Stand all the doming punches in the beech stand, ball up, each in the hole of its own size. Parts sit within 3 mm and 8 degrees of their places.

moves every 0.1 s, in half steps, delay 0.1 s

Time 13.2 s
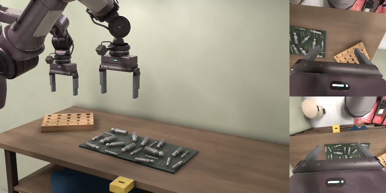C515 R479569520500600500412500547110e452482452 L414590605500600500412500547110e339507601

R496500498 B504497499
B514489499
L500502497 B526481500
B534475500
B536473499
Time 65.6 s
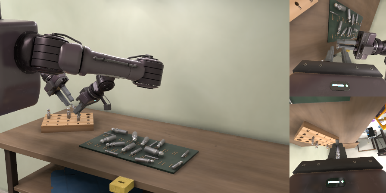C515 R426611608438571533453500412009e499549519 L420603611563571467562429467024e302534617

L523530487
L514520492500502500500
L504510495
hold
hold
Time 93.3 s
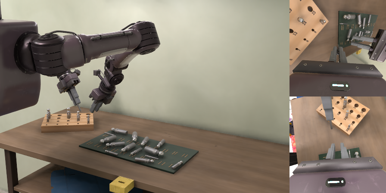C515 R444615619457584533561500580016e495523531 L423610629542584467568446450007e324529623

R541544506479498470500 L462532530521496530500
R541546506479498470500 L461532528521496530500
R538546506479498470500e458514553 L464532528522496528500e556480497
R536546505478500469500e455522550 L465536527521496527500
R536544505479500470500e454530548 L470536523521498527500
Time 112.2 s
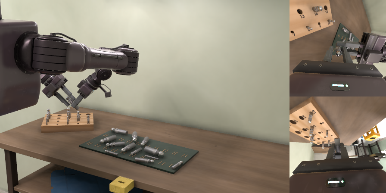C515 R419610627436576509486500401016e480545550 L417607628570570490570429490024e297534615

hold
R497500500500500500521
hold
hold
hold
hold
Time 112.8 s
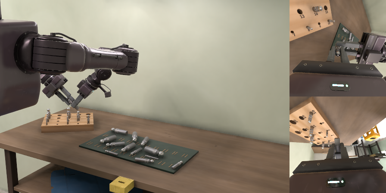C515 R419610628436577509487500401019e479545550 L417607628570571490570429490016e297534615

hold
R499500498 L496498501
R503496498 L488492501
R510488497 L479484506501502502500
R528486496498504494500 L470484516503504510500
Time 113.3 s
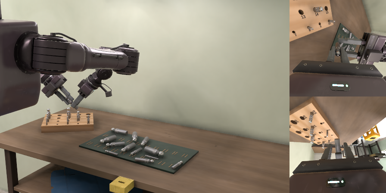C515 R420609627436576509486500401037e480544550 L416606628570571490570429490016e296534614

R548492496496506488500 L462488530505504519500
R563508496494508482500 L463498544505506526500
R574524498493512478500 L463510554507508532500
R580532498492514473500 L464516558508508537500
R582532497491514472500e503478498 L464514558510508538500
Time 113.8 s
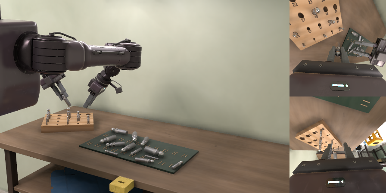C515 R437611627449585509478498402037e482540549 L407605639551585491584448482016e300528616

R579532497492514473500 L463512557510508538500
R579530497492514473500 L460512556511508537500e588464518
R579532497491516472500 L461512558510508535500e594466513
R577532498491516472500 L463512557510508535500
R569538497491514472500 L468520550507506532500
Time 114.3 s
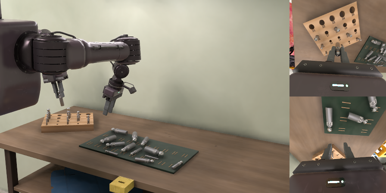C515 R460619626474596507463497407037e481536550 L397608655518598496594482473016e319519621

R558544496492512473500 L475532542507504528500
R542556495493512475500 L481552525505504516500
R528558496493512478500 L489566509502502506500
R513546497494510482500 L491558502501500502500
R506528498497506487500 L496538501
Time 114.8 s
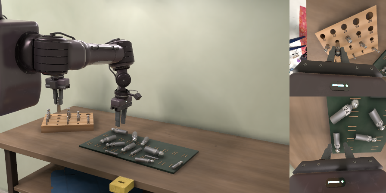C515 R473633626496600501452499412037e474539555 L393621663500600499595500469016e335522622

R503512498 L498518497
L498506497
R498502497
hold
hold
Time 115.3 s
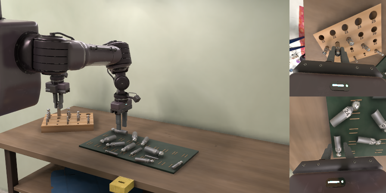C515 R474636626500600500451501413037e472541557 L393624663500600500595500469016e336525622

hold
R496502498 L496502498
R496506498 L498506497
R496510498 L498510497
R496510498498498501500 L496512498
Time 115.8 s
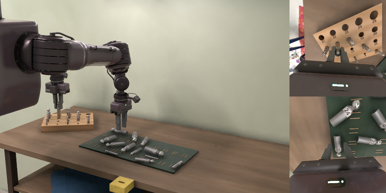C515 R474637626500600500451500413037e472542557 L393625663500600500595500469016e336525623

R496508498 L496512498
R497508500 L496510498
R497508500 L496510498
R497508500 L497514500
R496510498 L497514500
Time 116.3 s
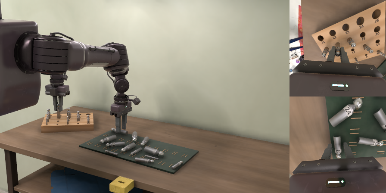C515 R474639626500600500451500413037e470543558 L393628663500600500595500469016e336527623

R496510498 L497512500
R498508497 L497512500
R498508497 L497510500
R498510497 L497510500
R497508500 L497510500
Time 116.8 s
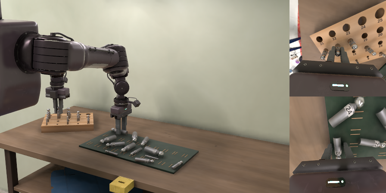C515 R474641626500600500452499413037e469545558 L393631663500600499595500469016e337528623

hold
hold
R498500497500500500463 L497500500503500500510
L497500500503500500508
hold
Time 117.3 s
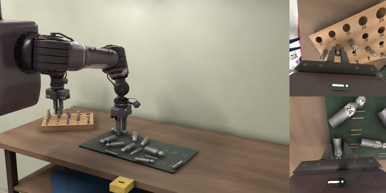C515 R474642626500600500452499413037e469545558 L393632663500600500595500469016e337529623

R496500498
hold
hold
hold
hold
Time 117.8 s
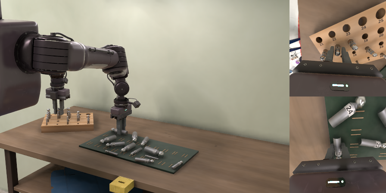C515 R474642626500600500452499413022e469545558 L393632663500600500595500469024e337529623

hold
hold
R498500497
hold
L496502498
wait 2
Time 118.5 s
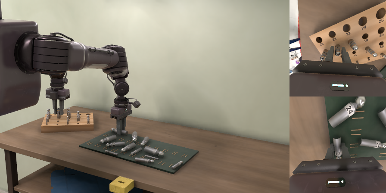C515 R474642626500600500452499413022e469545558 L393632663500600501595500469024e337529623

R498488497 L497486500
R496472495501500502500 L498468497499500498500
R494442499503498508500 L500444490498500494500
R489420499507494515500 L502430480497498490512
R476412501508488524500 L506434462494496479500e454466496
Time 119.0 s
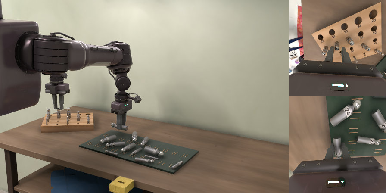C515 R474634626496600501453499412022e473542556 L393623662503600500595497469024e334525623

R460420501511484530500e539462472 L514446446492494471500
R430442501510484533500e529472475 L514452441491492466500
R404466501510486533500e523498477 L516454439492492463500
R391476504511484534500e518518484 L519452440490492462500
R390478502511484534500e513520485 L519452440490492462500
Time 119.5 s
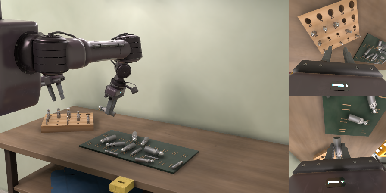C515 R456617626467594508466496406022e482534549 L398608647532595494592468476036e311521619

R390480502511484534500 L518452438492492463500
R389482501511484534500 L516454439490492465500
R390478502511486534500 L521466448490492465500
R399480500512486531500 L524482459491494466500
R424486501508490524500 L523496474493496475500
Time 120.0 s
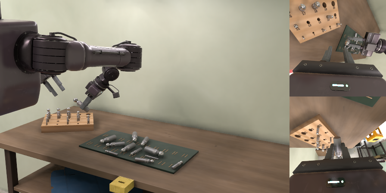C515 R427611627438578511481499402022e483541548 L404596632562578491577437487036e291527611

R452490500504494515500 L517506489495496484500
R477494500 L508508497498498491500
R492500499501498502500
L496500498
hold
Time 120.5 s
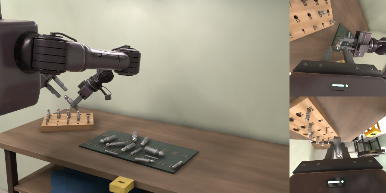C515 R418610627430571510486500401022e481545549 L407597629570571490570429491036e288531609

B500500499
B500501491
B500503477
B500506461
B500508449
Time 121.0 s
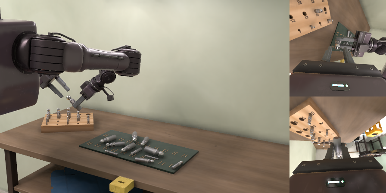C515 R423610626431571513482500402022e482545545 L412596628570570487569429487036e290531612

B500509439
L497502500 B500509433
B500510433
B500510436
B500508443
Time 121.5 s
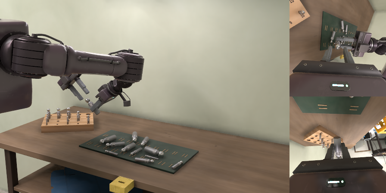C515 R446610613436571529459500409022e484545522 L436596617564571470564429471036e313531631

B500506453
B500505468
B500503483
hold
hold
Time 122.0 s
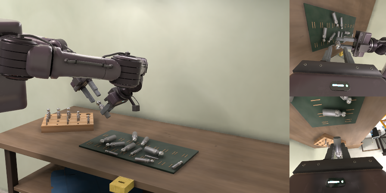C515 R457610603440571538447500415022e482545506 L448597609560571462560429463036e330531640

hold
hold
L499502498
L504510495
L511520491
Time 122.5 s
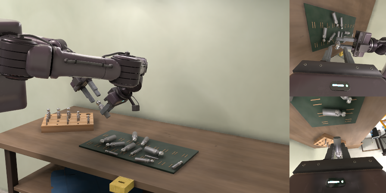C515 R457610604440571537447500415022e482545506 L448597609560571462560429463036e330531640

L522534483
L530542479
L526536482
L516524488
L505512494
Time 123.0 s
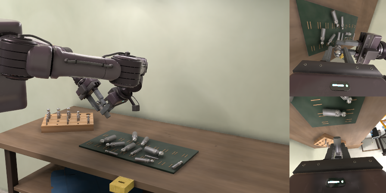C515 R457610604440571537447500415022e482545506 L455605605560571462560429463036e339533641

hold
hold
L496500501500500497464
hold
hold
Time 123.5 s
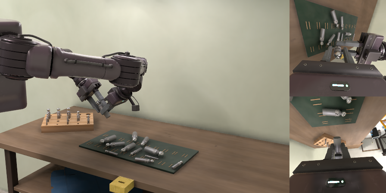C515 R456610604440571537447500415022e482545506 L455606604561570462559429463036e340534641

hold
hold
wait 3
R496500501500500500514
hold
hold
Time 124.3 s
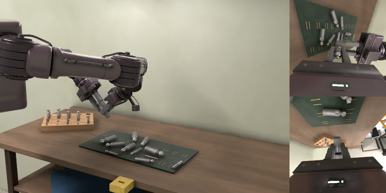C515 R456610604440571537447500415022e482545506 L455606604561570462559429463022e340534641

hold
hold
hold
R499502498
R504496495 L491492505
R509488493500498497500 L485486509500500500500
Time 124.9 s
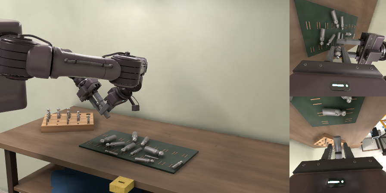C515 R456610604440571537447500415036e482545506 L456607604561570463560429463022e340534641

R513488490501492494500 L472482522502500503500
R511494489501486489500 L461482538505502506500
R506508495502478483500 L453490554509504511500
R500520500501472479500 L448502566511504517500
R498526501503470478500 L445508573512504519500e500478500
